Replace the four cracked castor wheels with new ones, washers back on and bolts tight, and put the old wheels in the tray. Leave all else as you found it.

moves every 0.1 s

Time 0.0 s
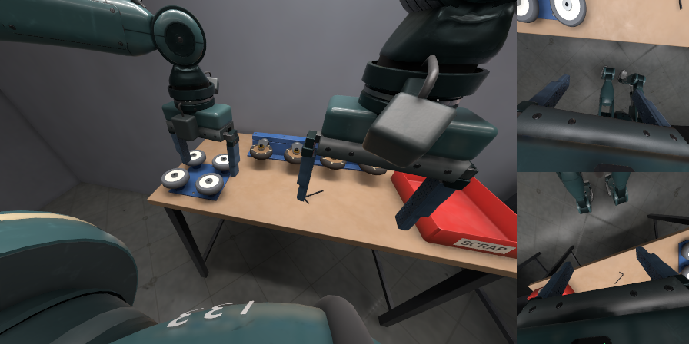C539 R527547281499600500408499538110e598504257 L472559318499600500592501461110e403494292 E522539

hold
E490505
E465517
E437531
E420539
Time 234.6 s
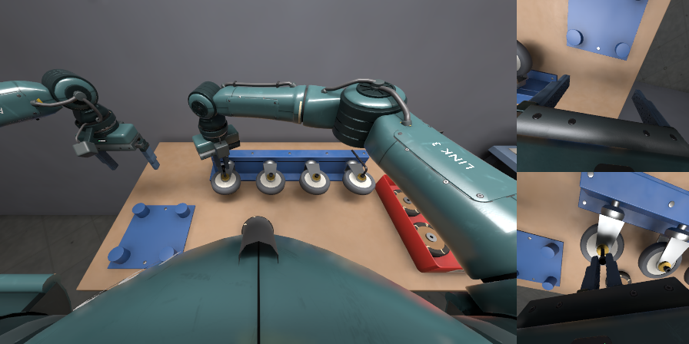C550 R471602333500600500588500548012e541538306 L411593327500600500400500501109e370530264 E500550

R500509500
R500517500
R500519500
R500515500
R500511500
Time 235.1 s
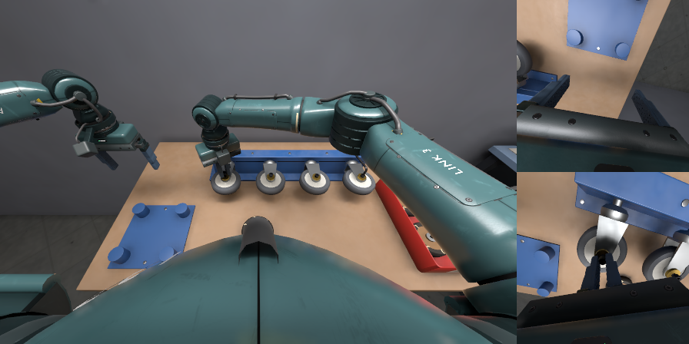C550 R471610333500600500588500548012e541542306 L411593327500600500400500501109e370530264 E500550

R500508500500504500500
R500504500500524500500e499499500
R500502500500544500500e500498500
R500502500500554500500
R500501500500553500500
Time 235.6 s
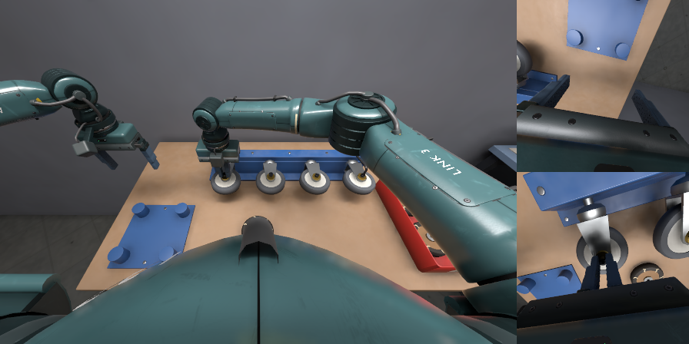C550 R471610333500600500599500486012e540542306 L411593327500600500400500501109e370529264 E500550

R500499500500534500500
R500496500
hold
R500495500
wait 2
R500495500501500500512
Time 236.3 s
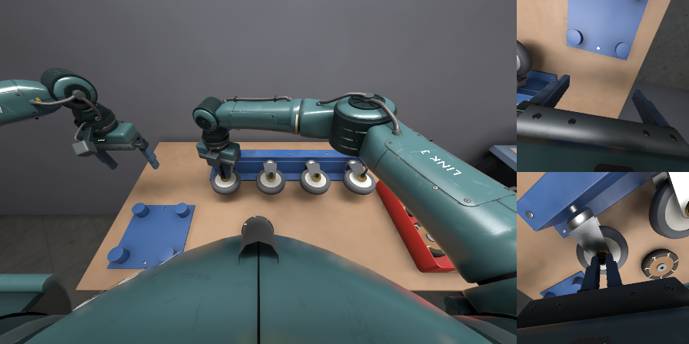C550 R471610333500600500595500468012e541543306 L411593326500600500400500501109e371529264 E500550

hold
R501498500
hold
R500498500
R500490499e499491501
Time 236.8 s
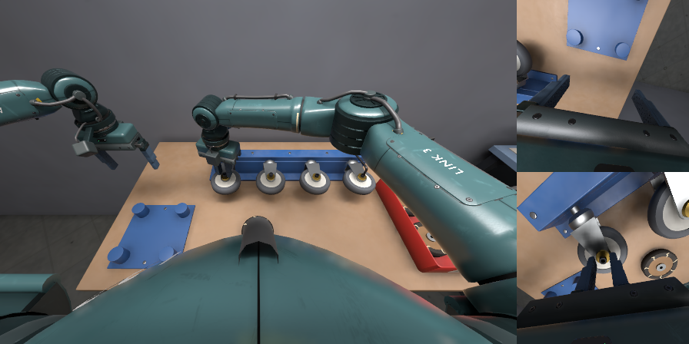C550 R471609333500600501595500467024e541542306 L411593327500600500400500501109e370529264 E500550

R505484491500504500540 Le500499500
R515484479500510500540
R524489468500513500540
R529498461499514500540
R530503459499515500540
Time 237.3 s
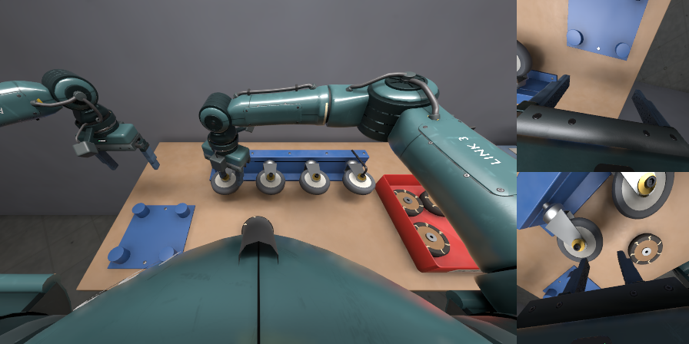C550 R480603321500600500587501452054e554536307 L411593327500600500400500501109e370529264 E500550

R530507459500515500540
R529513460500515500540
R527522463499515500538
R523532467499515499500
R518540474500514499500
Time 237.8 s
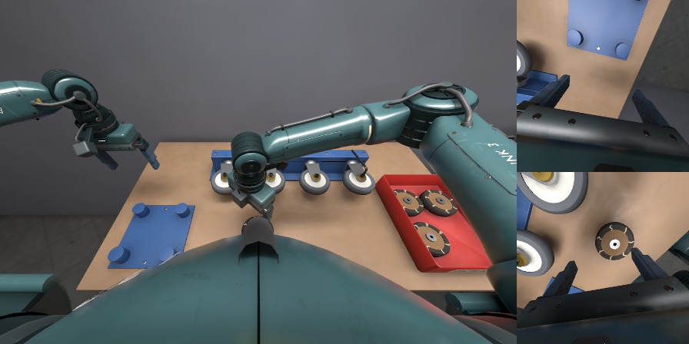C550 R494612300500600500570500429099e568540306 L411593327500600500400500501109e370529264 E500550

R512533483500511500500
R505517492
hold
hold
hold
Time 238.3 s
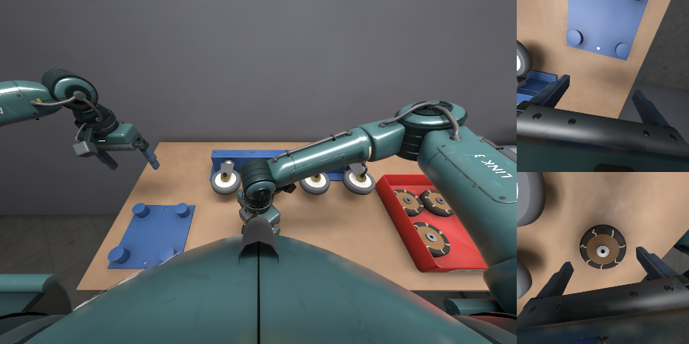C550 R497621295500600500563500422110e570546306 L411593327500600500400500501109e371529264 E500550

hold
R500516500
R499531500
R499535500e493518498
R499531500500501500500e494515498
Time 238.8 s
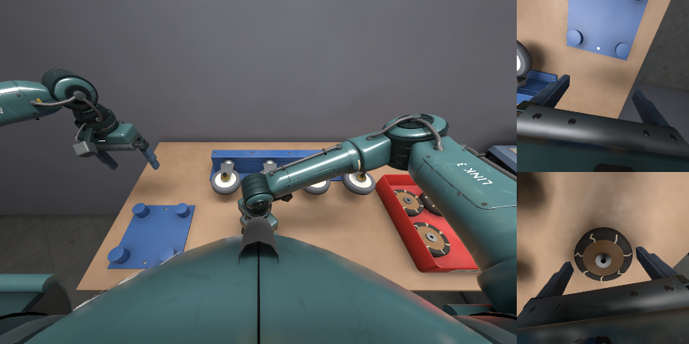C550 R497633295500600500563500422110e568552305 L411593327500600500400500501109e370529264 E500550

R500519500
R500508500500500500500
hold
hold
R500499500500500500476
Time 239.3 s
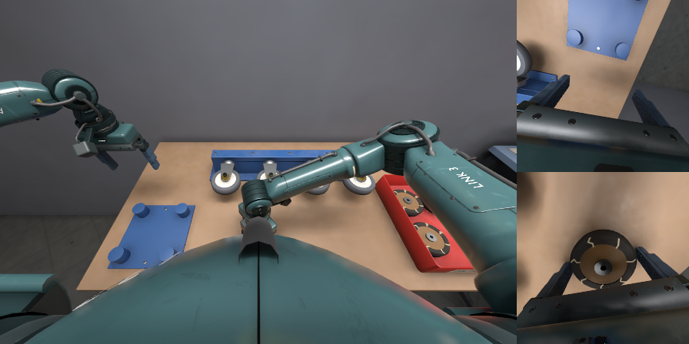C550 R497637295500600500563500422109e567554305 L411593327500600500400500501109e371529264 E500550

hold
hold
R500500500
hold
hold
R511482502500502500500
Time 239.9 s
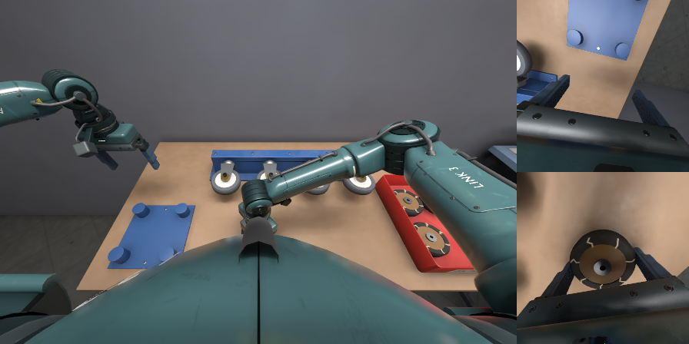C550 R498636295500600500563500422099e567554305 L411593327500600500400500501109e371529264 E500550

R523464504500504500500
R534460505500505500500
R541466506500505500500
R545470507500505500500
R545471507499505500500e547476479
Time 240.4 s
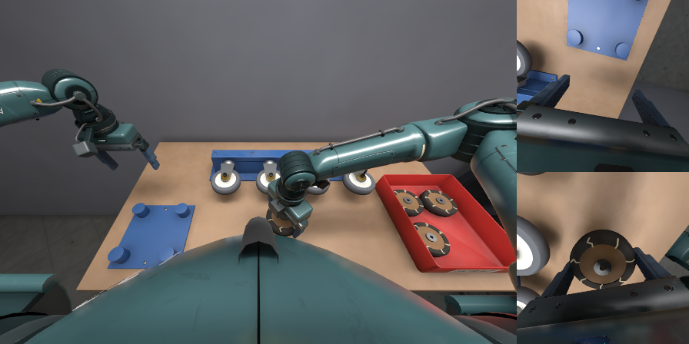C550 R518617298499600500555501416099e589542300 L411593327500600500400500501109e370529264 E500550

R545471507499505499500e544476475 Le500500500
R546472507500505499500e544481470 L500500500
R546476507500504500500e543486465
R548480508500504500500e541490461
R551487508500505499500e537494459
